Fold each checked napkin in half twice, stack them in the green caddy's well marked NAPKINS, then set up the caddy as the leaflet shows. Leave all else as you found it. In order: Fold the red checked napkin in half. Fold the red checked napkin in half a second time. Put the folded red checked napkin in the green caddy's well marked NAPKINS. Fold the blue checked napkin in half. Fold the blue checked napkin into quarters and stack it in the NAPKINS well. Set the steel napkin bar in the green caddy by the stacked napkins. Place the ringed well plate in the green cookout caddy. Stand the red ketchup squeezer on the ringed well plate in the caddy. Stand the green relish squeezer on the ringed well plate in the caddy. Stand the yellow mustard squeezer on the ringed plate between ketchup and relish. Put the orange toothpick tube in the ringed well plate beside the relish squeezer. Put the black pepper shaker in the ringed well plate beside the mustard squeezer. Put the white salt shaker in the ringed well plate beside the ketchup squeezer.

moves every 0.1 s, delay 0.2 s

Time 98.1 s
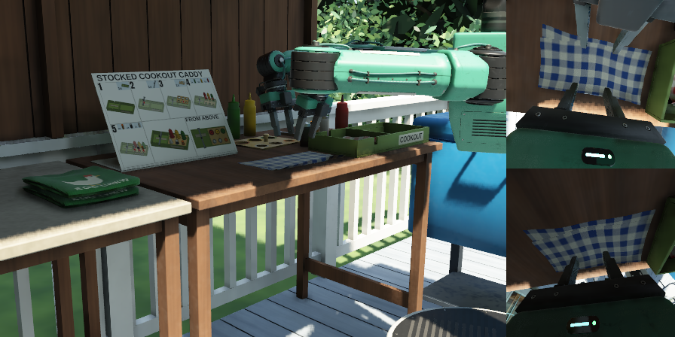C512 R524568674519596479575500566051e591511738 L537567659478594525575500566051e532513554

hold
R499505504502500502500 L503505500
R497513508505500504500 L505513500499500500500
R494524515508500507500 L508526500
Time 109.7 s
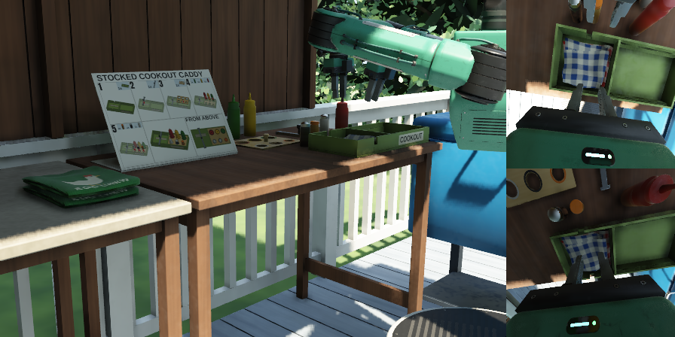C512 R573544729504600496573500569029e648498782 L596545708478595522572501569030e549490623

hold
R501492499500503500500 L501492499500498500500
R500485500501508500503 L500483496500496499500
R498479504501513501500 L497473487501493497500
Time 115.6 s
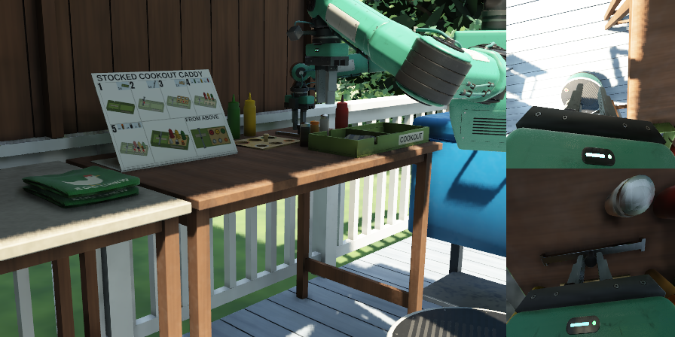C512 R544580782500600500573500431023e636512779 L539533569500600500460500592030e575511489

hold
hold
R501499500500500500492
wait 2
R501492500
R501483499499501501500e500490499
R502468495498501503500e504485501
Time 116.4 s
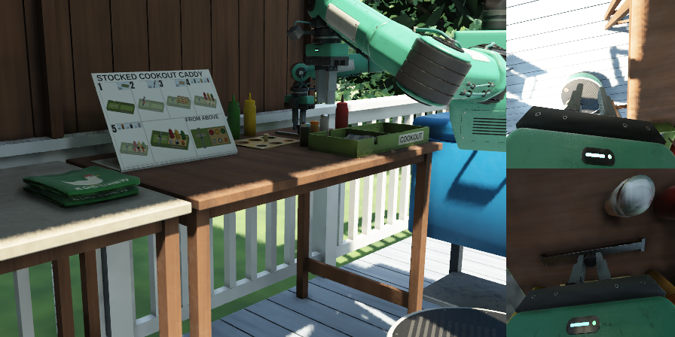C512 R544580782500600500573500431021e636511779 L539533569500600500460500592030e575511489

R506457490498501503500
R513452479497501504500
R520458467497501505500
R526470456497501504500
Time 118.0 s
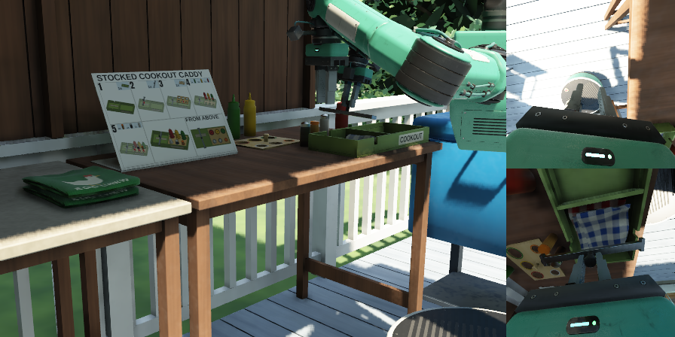C512 R581553717479597486568504427021e662502786 L539533569500600500460500592030e575511489

R503518496
R501508499499500501500e500502500
Re500499500
hold
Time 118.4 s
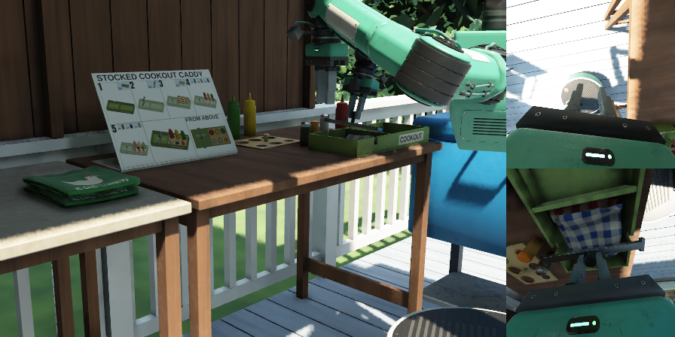C512 R583561714478596484568504427021e662505786 L539533569500600500460500592030e575511489

hold
R501505497503500497500 L501499500
R501510494506501494500
R501510494505501495500
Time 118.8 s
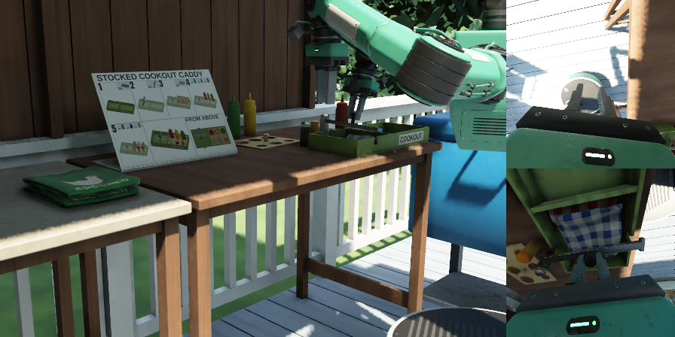C512 R583561713479597485568504427021e661504786 L539533569500600500460500592030e575511489

R501506497
R502504500
R502504501
R499502502
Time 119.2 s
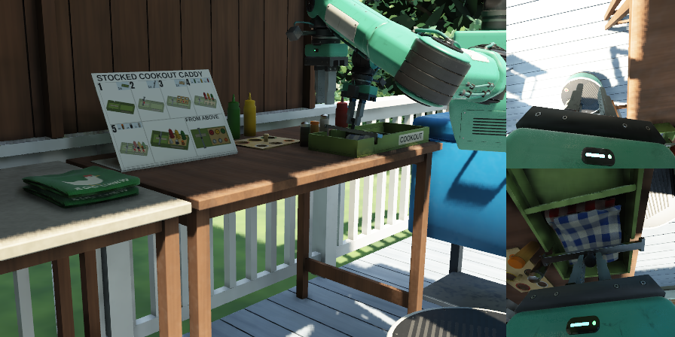C512 R583565712483598490568504427021e655504785 L539533569500600500460500592030e575511489

R498501503
R498502503499499499500
R499503502
R501504502498500498500
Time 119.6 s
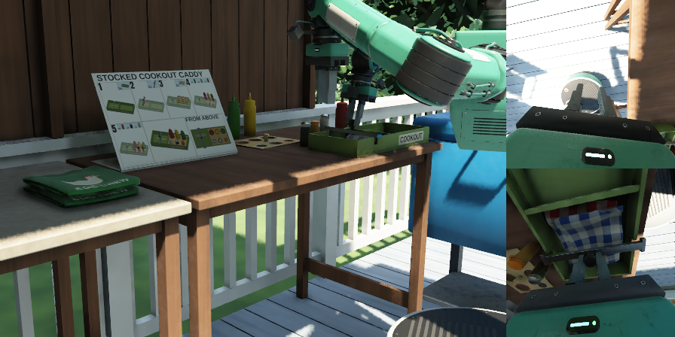C512 R582566713484598489568503427021e656505785 L539533569500600500460500592030e575511489

R502501501
R504499501500500499500
R505499501502500498500
R503501500506500494500e482490494
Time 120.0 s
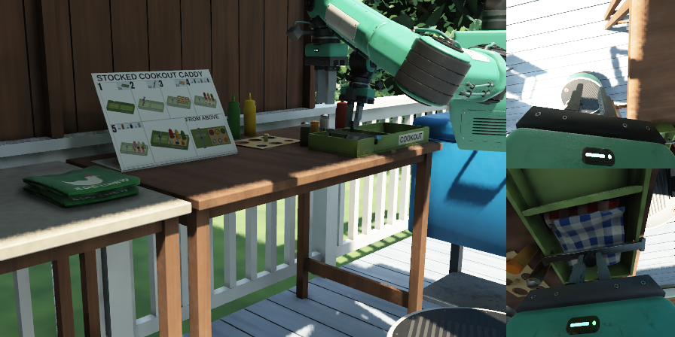C512 R582568713486598487568501427021e656506785 L539533569500600500460500592030e575511489

R500502499509500491500
R499502498507500493500
hold
hold
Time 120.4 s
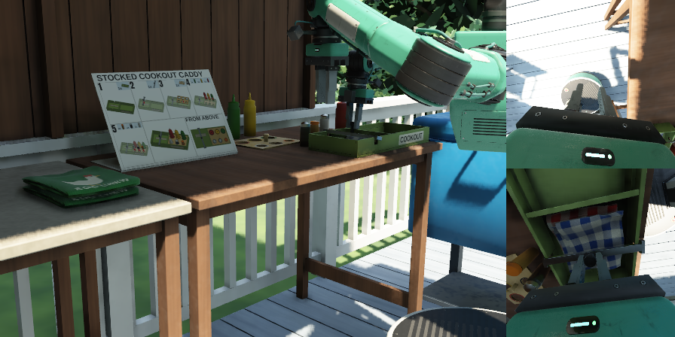C512 R582569713495600497569501427021e648502782 L539533569500600500460500592030e575511489

hold
hold
R501499500501500499500
R500502498505500494500
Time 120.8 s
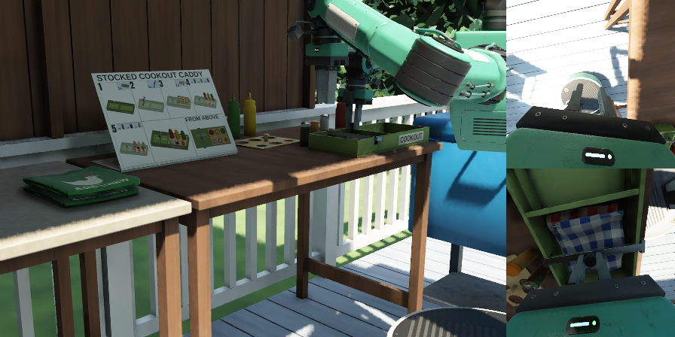C512 R582569713495600497568501427021e647502782 L539533569500600500460500592030e575511489

R499506497508499490500
R498508497507499492500
R499507498504500496500
hold
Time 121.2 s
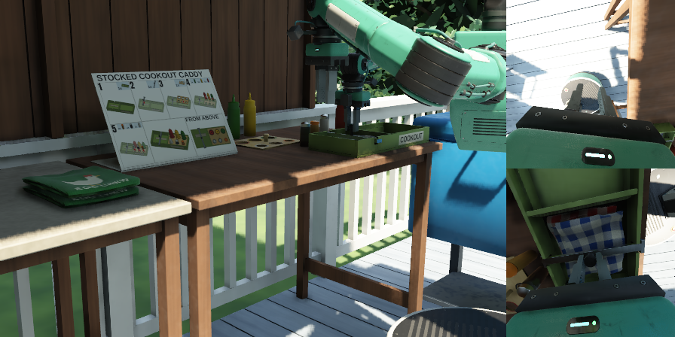C512 R581571712505600505569500428021e638501779 L539533569500600500460500592030e575511489

hold
hold
hold
R501498500
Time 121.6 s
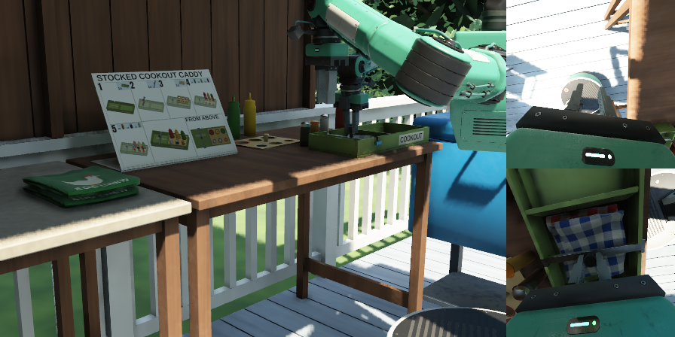C512 R581572712506600506569500428021e637501778 L539533569500600500460500592030e575511489

hold
hold
hold
R501498500500500500516
R501499500
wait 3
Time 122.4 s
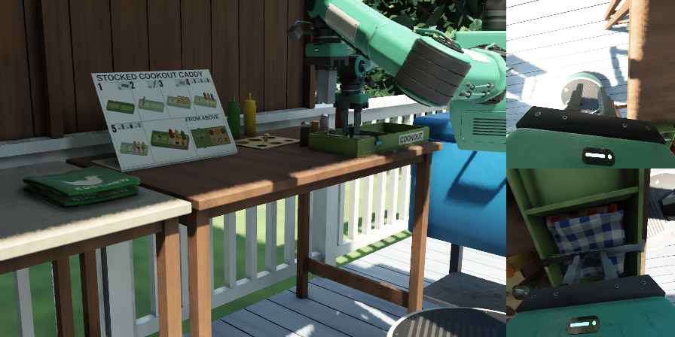C512 R581572712506600506569500428037e637501778 L539533569500600500460500592030e575511489

R501496500499498500500
R501489500499494500500
R495480504499487500500
R486471508498479500503
R471473516498473499500
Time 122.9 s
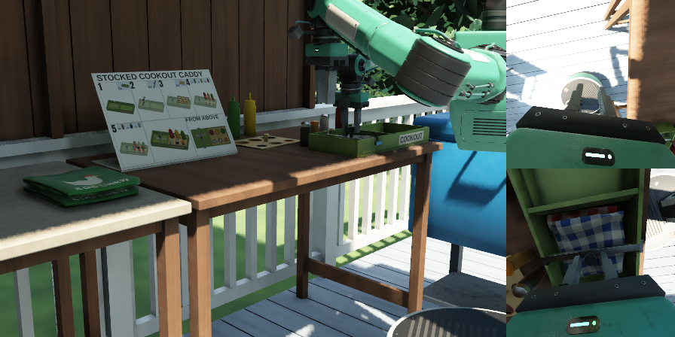C512 R581569712506600506573499432037e638500778 L539533569500600500460500592030e575511489

R456482524498470499500
R447491529498470499500e481501491
R444494530498470500500e478501489
R443494530498469500500e475503487
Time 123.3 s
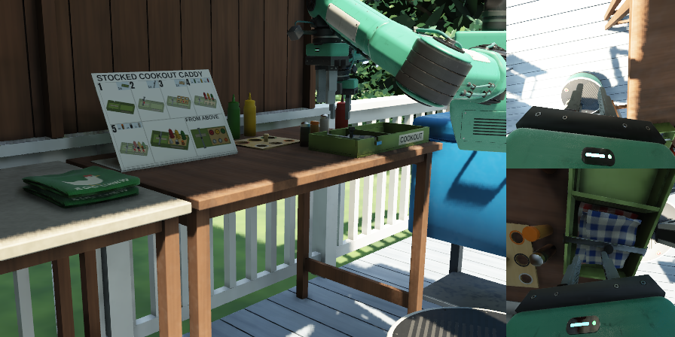C512 R567560720505600504593497465040e634499776 L539533569500600500460500592030e575511489

R443495530498469500504e473505485
R443495531498469501500
R443494531498469501500
R444495530499469501500
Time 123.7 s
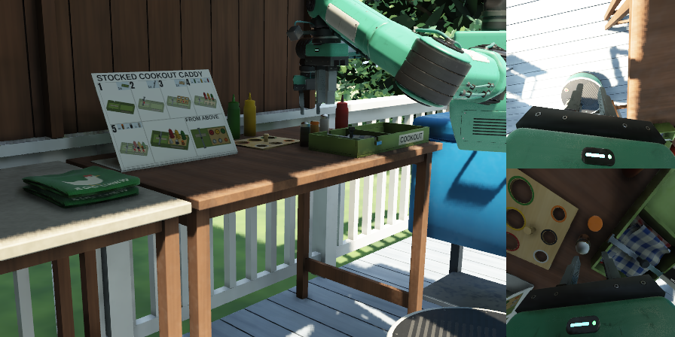C512 R543558732504600502600496508044e623500770 L539533569500600500460500592030e575511489

R446497529499469501500
R455507524499470501500
R468519517500472502503
R482525510500478502500
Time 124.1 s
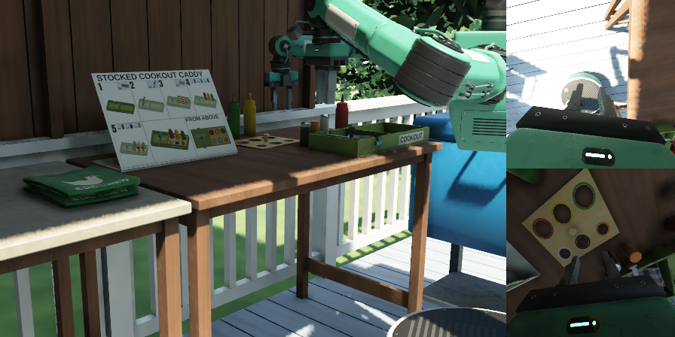C512 R520557745502600500587498550044e609503760 L539533569500600500460500592030e575511489

R493522506500485501500
R499514502500492501500
R501506501500497501503
R502501500
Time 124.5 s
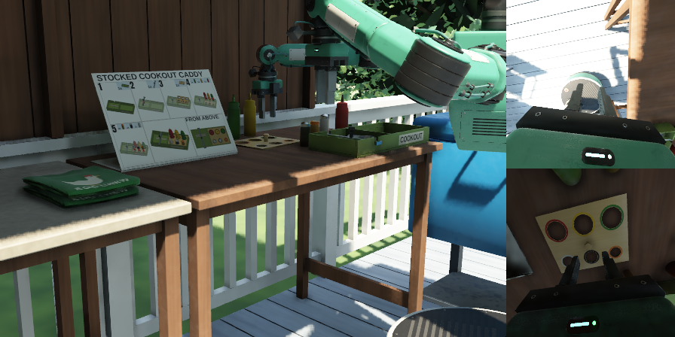C512 R512566748501600499569500572044e605509757 L539533569500600500460500592030e575511489

hold
hold
hold
R499504499501500500500
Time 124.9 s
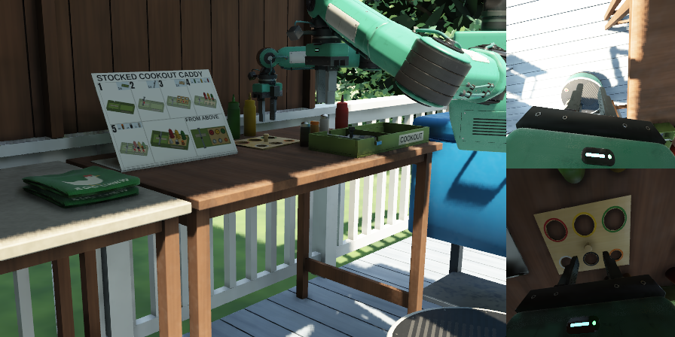C512 R512567748500600499568500573047e605509757 L539533569500600500460500592030e575511489

R496511498
R496523498
R498531499
R500531500
R501525500
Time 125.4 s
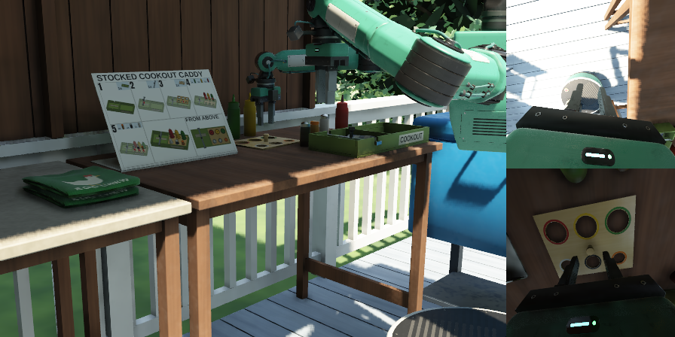C512 R511574748501600500568499573047e603513755 L539533569500600500460500592030e575511489

R502518500
R502513500
R501507501
hold
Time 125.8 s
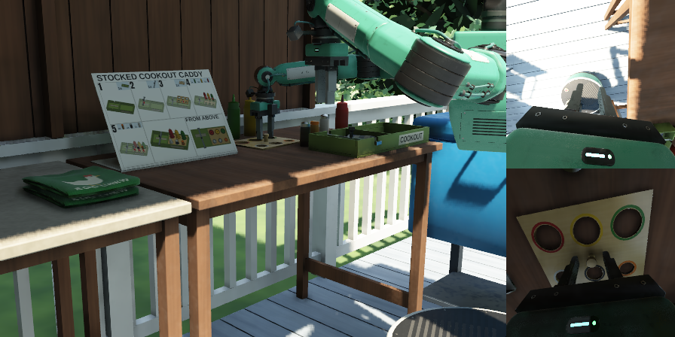C512 R511584747500600500568499573047e603518755 L539533569500600500460500592030e575511489

hold
R502499500500500501492
hold
R502499501500500500492
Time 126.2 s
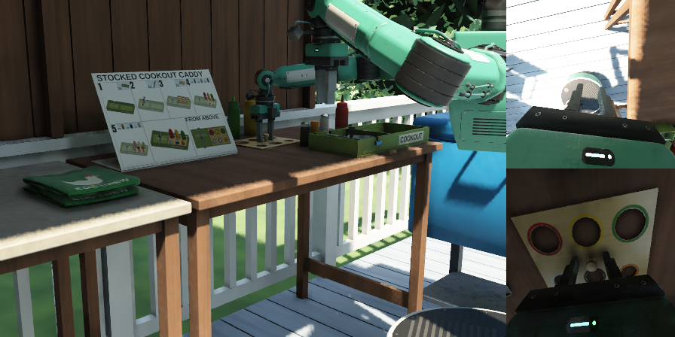C512 R511585748500600500568500573046e603518755 L539533569500600500460500592030e575511489

R501499500
R501499500500500500492
hold
R501499501500500500492
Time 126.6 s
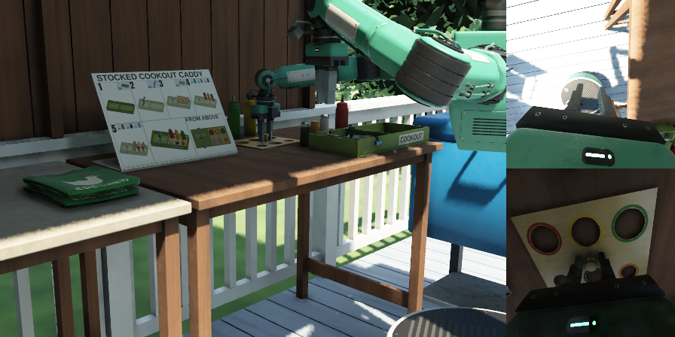C512 R511585748500600500568500573024e603518755 L539533569500600500460500592030e575511489

R501499500
R501499500500500500492
hold
R502499500500500500492
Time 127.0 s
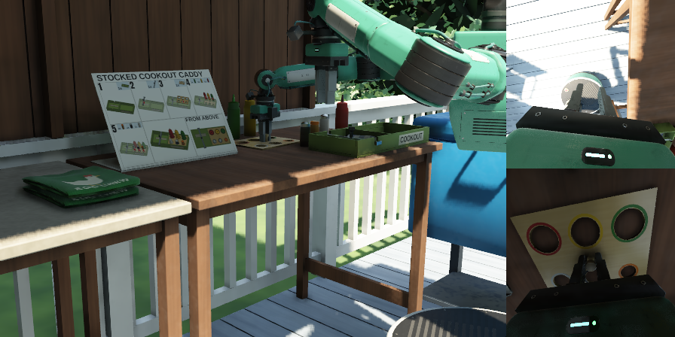C512 R511585748500600500568500573019e603518755 L539533569500600500460500592030e575511489

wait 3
R501491501
R501482501
R501466500500501501500
R502453500e500475499
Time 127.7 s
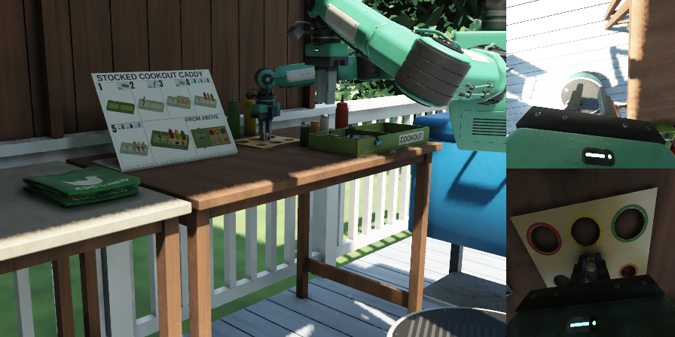C512 R511582748500600500568499573019e603517755 L539533569500600500460500592030e575511489

R504440500
R507436500500501500500
R516437501
R527442503
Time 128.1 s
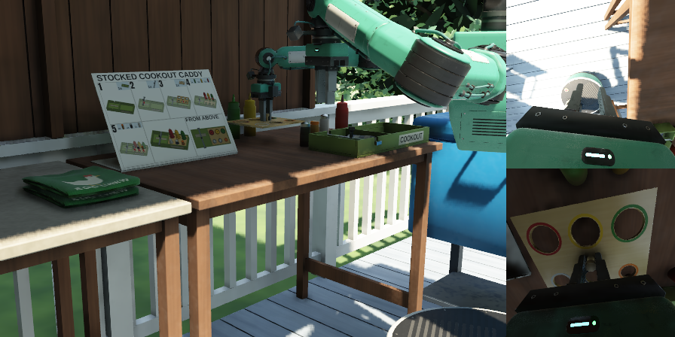C512 R512560747500600501569500572019e605505756 L539533569500600500460500592030e575512489

R541453504499501500500
R552463505
R560476506
R564486506500501499500
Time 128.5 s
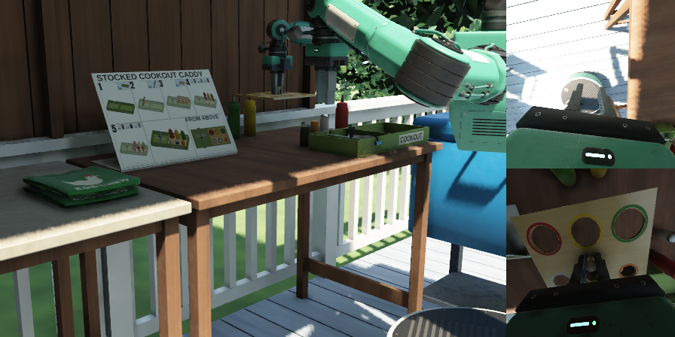C512 R527540749499600500570500571019e618495766 L539533569500600500460500592030e575512489

R565492506e552499529
R565494505e554500526
R566494505499501499500e555503523
R567495505e555507520
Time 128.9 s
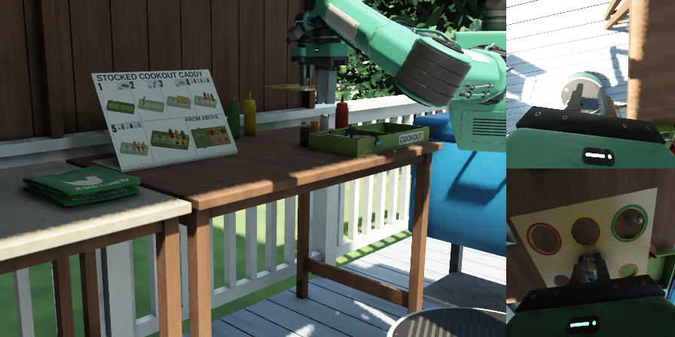C512 R553535751499600501571500571019e641494778 L539533569500600500460500592030e575511489

R566495506e555508516
R566495505
R566497505499501500500
R566500505
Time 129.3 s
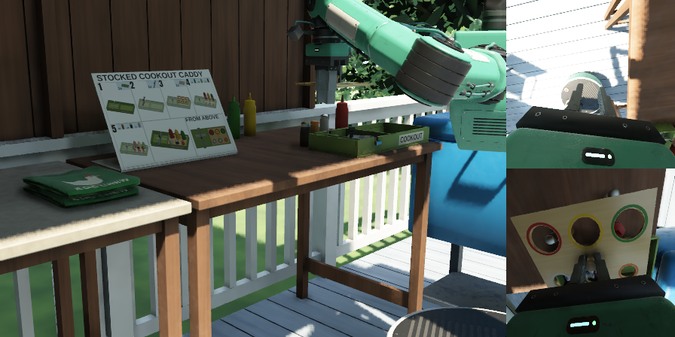C512 R580533753500600501571500570019e665497785 L539533569500600500460500592030e575512489

R563511505
R558523505500501499500
R546540504
R532552503
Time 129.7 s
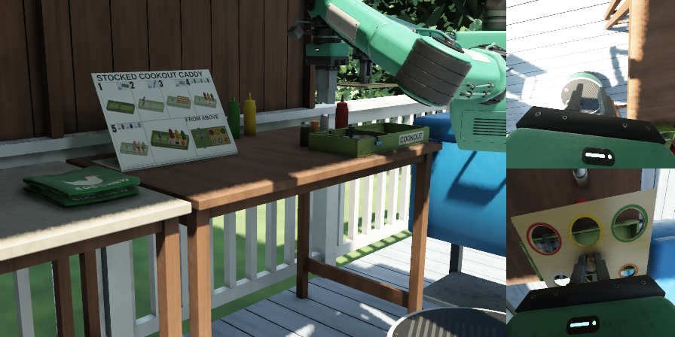C512 R605537755499600501572501569019e689506787 L539532569500600500460500592030e575511489

R518555501
R508551500500501500500
R503538500
R501523500
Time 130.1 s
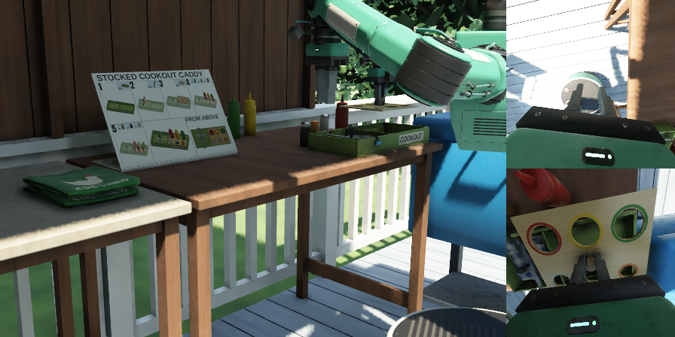C512 R614559756500600500573500569019e701514785 L539532569500600500460500592030e574511489

R501510499
R501502499
hold
hold
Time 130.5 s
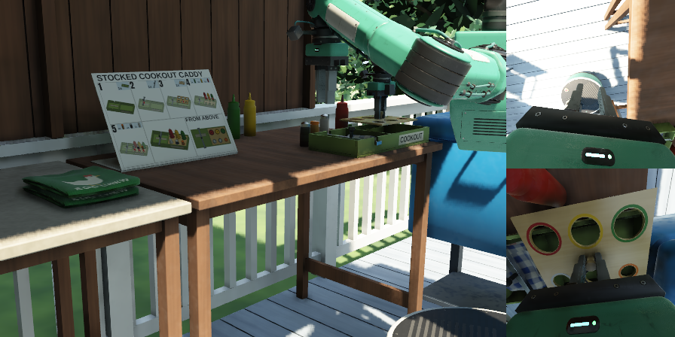C512 R614565755500600500573500568019e702515785 L539533569500600500460500592030e574511489

hold
hold
R500499499
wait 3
R506499493500500501500
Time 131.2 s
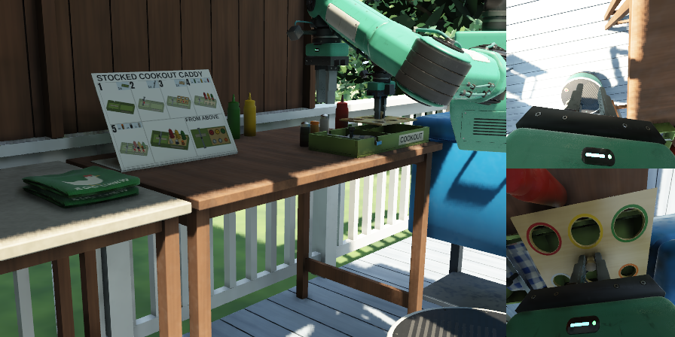C512 R614565755500600501573500568019e702515785 L539533569500600500460500592030e574511489

R512500487501499502500
R515500484501499503500
R513501485501499503500
R509504490
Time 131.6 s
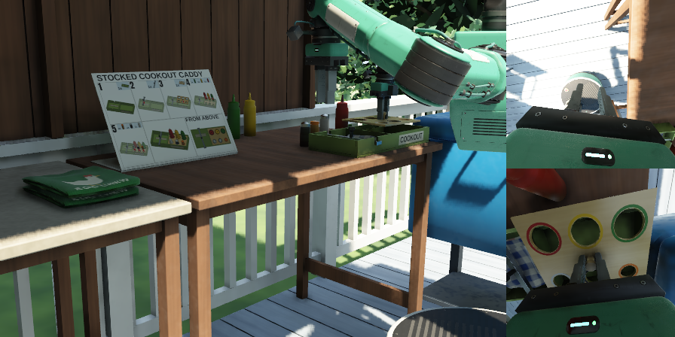C512 R618566751497600502572501569019e706516784 L539533569500600500460500592030e574511489

R504508496500500501500
R501509500
R501508500500500501500
R502505500
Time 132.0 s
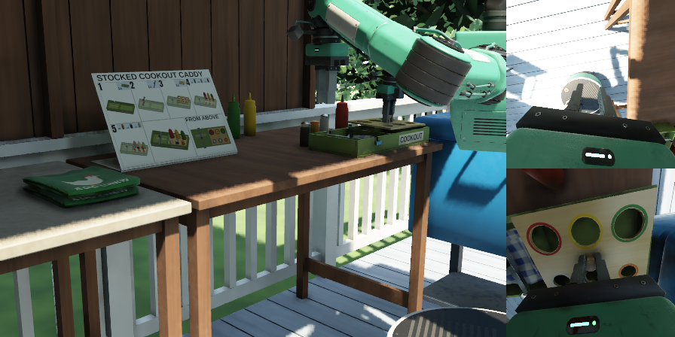C512 R620569749495600502572502569019e708517783 L539533569500600500460500592030e574511489

R504502499
R505500499
R505500499
R503502500500500499500
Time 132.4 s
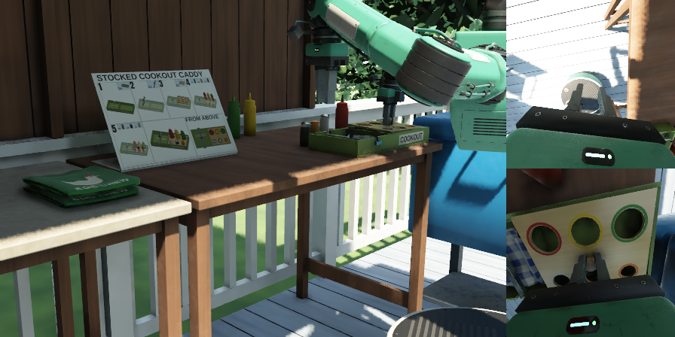C512 R621571749494600502572503569019e710517783 L539533569500600500460500592030e574511489

R502504499500500497500
R501506499500500497500
R501507499499500497500
R500506499499500497500
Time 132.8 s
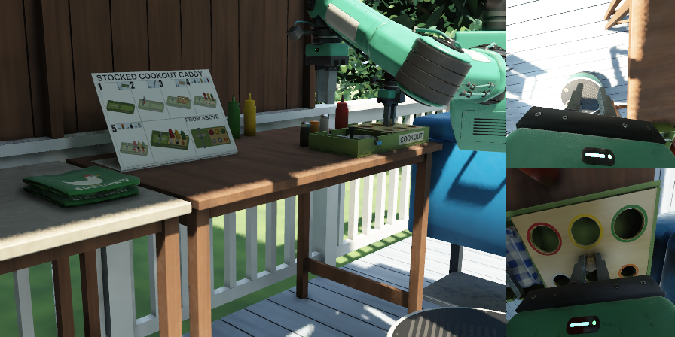C512 R621572749497600502572501569019e708517783 L539533569500600500460500592030e574511489

R500505499
R500503499
hold
hold
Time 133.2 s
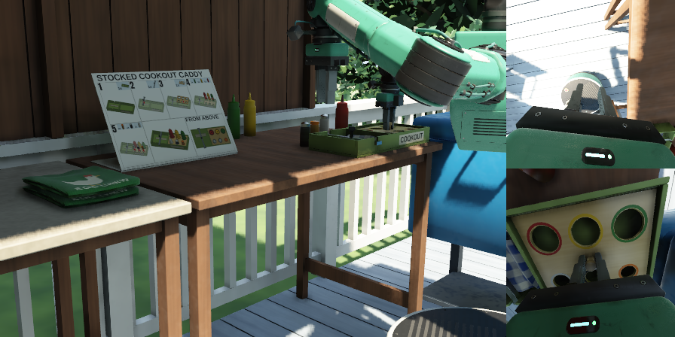C512 R621575749500600501572499569019e706517784 L539533569500600500460500592030e574511489

R501499500500500500516
hold
hold
hold
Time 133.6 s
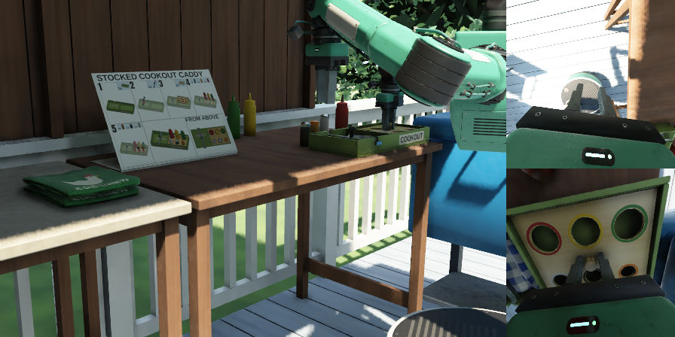C512 R621575749500600501572499569035e706517784 L539533569500600500460500592030e574511489

hold
R500493500
R499484500500500500503
R493471504
R485462509500500500508e485490503
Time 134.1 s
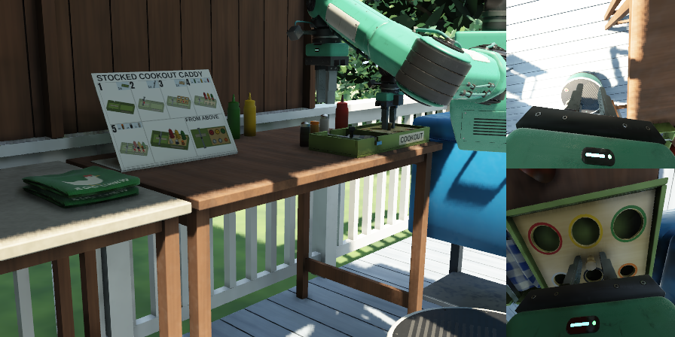C512 R621572749500600501572499569038e706517784 L539533569500600500460500592030e574511489

R472460517e474485505
R462464523500500500509
R455467527
R454469527499500500508
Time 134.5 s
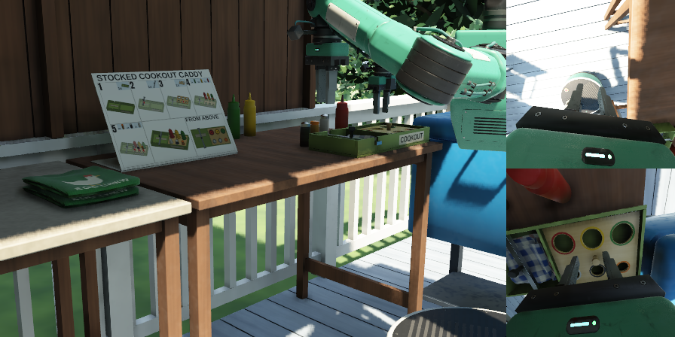C512 R610557756500600501572499569055e697512786 L539533569500600500460500592030e574512489

R455470527
R457471526500500500504
R463475522
R472482517e474488498
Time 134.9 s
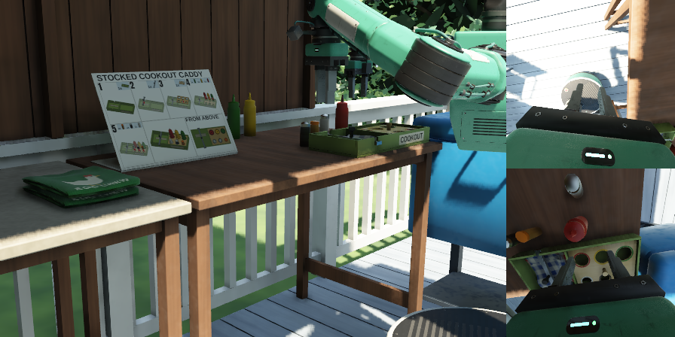C512 R591544767501600499572500569067e679505787 L539533569500600500460500592030e574511489

R483493511e484491498
R492502505
R498504502
hold
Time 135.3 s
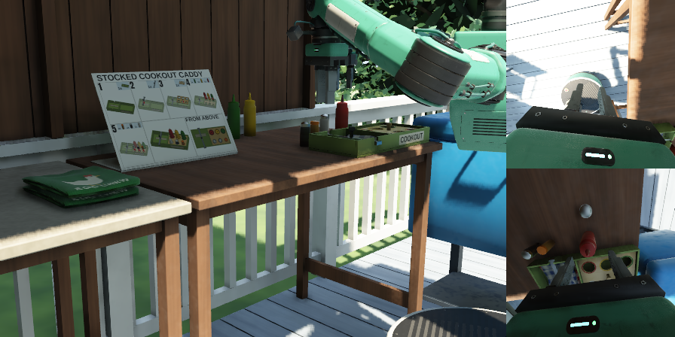C512 R582541772501600500572500569067e672502787 L539533569500600500460500592030e575512489

R501500500
hold
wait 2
R502503496500501501500
R502508492
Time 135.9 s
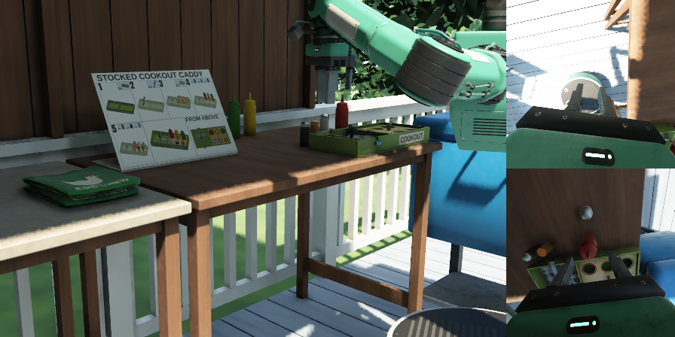C512 R582541772500600500572500569067e672502787 L539533569500600500460500592030e575512489

R502519491
R502528493
R502535496
R501535499
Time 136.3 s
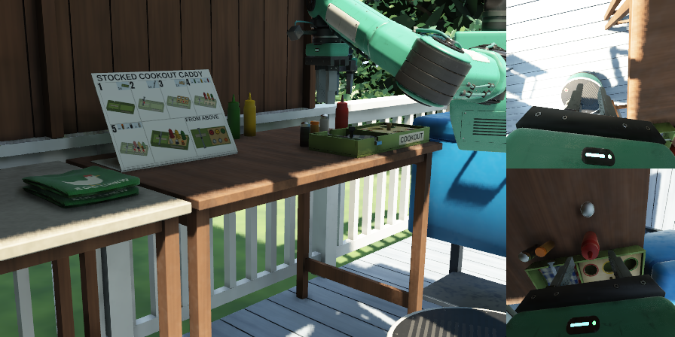C512 R582549769500600500573500569067e673505787 L539533569500600500460500592030e575512489

R501530500
R501523500
R501517499
R501512499
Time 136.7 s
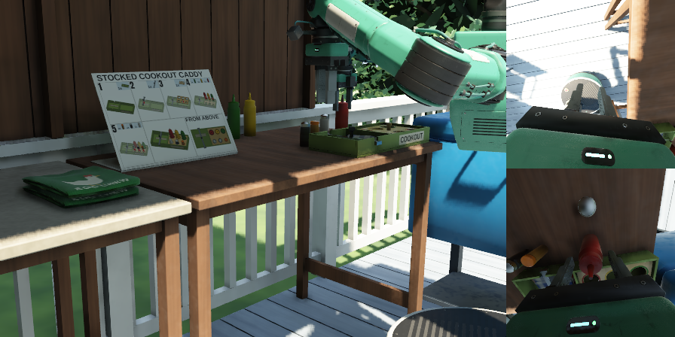C512 R582562769500600500573500568067e673509788 L539533569500600500460500592030e574511489

R500506499
hold
R501499500
R501499500500500500495
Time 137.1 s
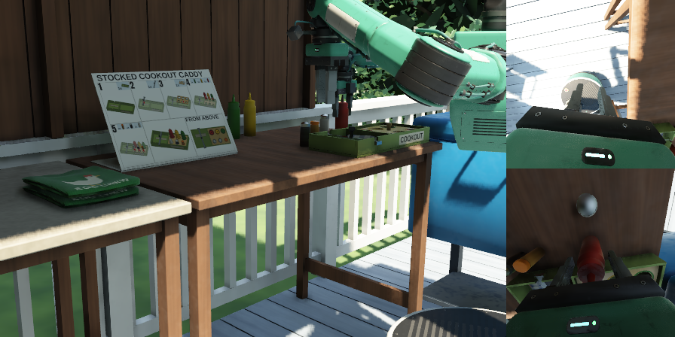C512 R582565769500600500573500568067e673510788 L539533569500600500460500592030e575511489

hold
hold
R501499500500500500495
hold
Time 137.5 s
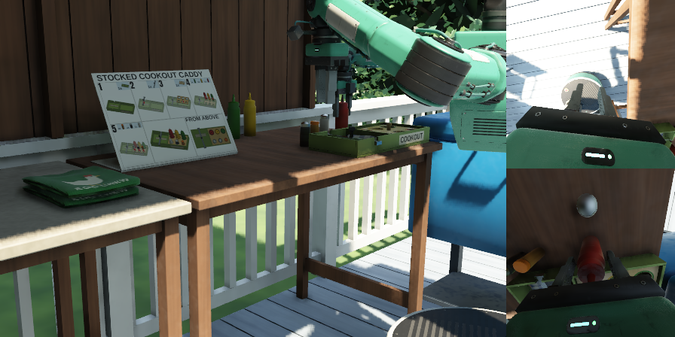C512 R582565769500600500573500568062e673510788 L539533569500600500460500592030e575512489

R501499500500500500495
hold
R501499499500500500495
hold
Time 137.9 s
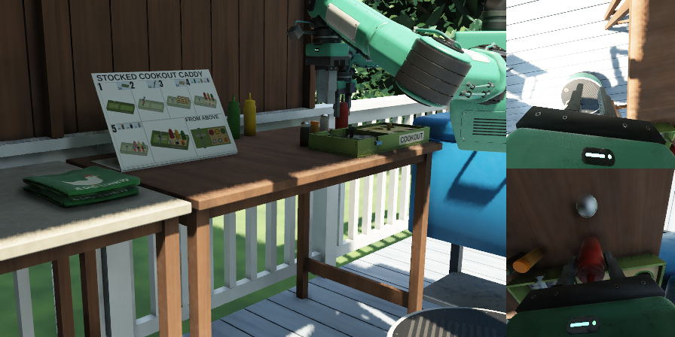C512 R582565769500600500573500568052e673510788 L539533569500600500460500592030e575512489

R501499499500500500495
hold
R501499500500500500495
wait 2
R501492500
R501482499e498491499
R502466497
